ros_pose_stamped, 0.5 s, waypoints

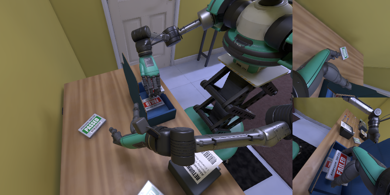R 545 -19 115, -1 -1 -100, 8 100 -1, 96, tips 15 -13 122, 21 106 124, 4 105 125, -12 106 121, -28 98 106. L 719 153 174, 2 -98 -22, -82 -14 56, 96, tips 15 12 123, 21 -106 124, 4 -106 125, -13 -107 122, -28 -104 102. Base. Camera 721 427 552, -20 -65 -73, -93 35 -6
right_pose: {position: {x: 0.5447, y: -0.0187, z: 0.1155}, orientation: {x: -0.040, y: -0.999, z: 0.004, w: 0.003}}
right_gripper: {position: 0.0960}
right_thumb: {thumb_x: 0.0150, thumb_y: -0.0130, thumb_z: 0.1224}
right_index: {index_x: 0.0215, index_y: 0.1061, index_z: 0.1241}
right_middle: {middle_x: 0.0043, middle_y: 0.1053, middle_z: 0.1249}
right_ring: {ring_x: -0.0123, ring_y: 0.1060, ring_z: 0.1209}
right_little: {little_x: -0.0282, little_y: 0.0979, little_z: 0.1057}
left_pose: {position: {x: 0.7187, y: 0.1525, z: 0.1738}, orientation: {x: 0.695, y: -0.356, z: 0.295, w: 0.551}}
left_gripper: {position: 0.0960}
left_thumb: {thumb_x: 0.0151, thumb_y: 0.0120, thumb_z: 0.1231}
left_index: {index_x: 0.0211, index_y: -0.1057, index_z: 0.1242}
left_middle: {middle_x: 0.0040, middle_y: -0.1062, middle_z: 0.1253}
left_ring: {ring_x: -0.0125, ring_y: -0.1069, ring_z: 0.1216}
left_little: {little_x: -0.0281, little_y: -0.1044, little_z: 0.1022}
base: {forward: 0.0000, left: 0.0000, turn_left: 0.000}

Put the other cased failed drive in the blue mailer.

right_pose: {position: {x: 0.5540, y: -0.0036, z: 0.1140}, orientation: {x: -0.005, y: -1.000, z: 0.000, w: -0.001}}
right_gripper: {position: 0.0888}
right_thumb: {thumb_x: 0.0121, thumb_y: 0.0135, thumb_z: 0.1256}
right_index: {index_x: 0.0210, index_y: 0.0849, index_z: 0.1291}
right_middle: {middle_x: 0.0037, middle_y: 0.0979, middle_z: 0.1254}
right_ring: {ring_x: -0.0125, ring_y: 0.0973, ring_z: 0.1228}
right_little: {little_x: -0.0283, little_y: 0.0989, little_z: 0.1053}
left_pose: {position: {x: 0.7183, y: 0.1521, z: 0.1740}, orientation: {x: 0.697, y: -0.360, z: 0.293, w: 0.546}}
base: {forward: -0.0001, left: 0.0000, turn_left: 0.000}
